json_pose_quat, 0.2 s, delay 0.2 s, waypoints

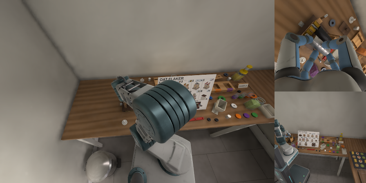R 379 291 169, 38 1 -92, 26 -96 10, 63, tips 0 -41 157, 20 0 151, 0 42 158, -20 0 151. Base. Head 10 55. Camera 11 176 767, 56 10 -82, 17 -98 0
{"arm": {"position": [0.379, 0.291, 0.169], "rotation": [0.022, 0.971, 0.139, 0.193], "gripper": 0.063, "thumb": [0.000, -0.041, 0.157], "index": [0.020, 0.000, 0.151], "middle": [0.000, 0.042, 0.158], "ring": [-0.020, 0.000, 0.151]}, "base": [0.000, 0.000, 0.000], "head": [0.175, 0.961]}

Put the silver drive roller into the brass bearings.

{"arm": {"position": [0.378, 0.292, 0.165], "rotation": [0.021, 0.971, 0.141, 0.194], "gripper": 0.049, "thumb": [0.000, -0.027, 0.153], "index": [0.019, 0.000, 0.151], "middle": [0.000, 0.018, 0.150]}}
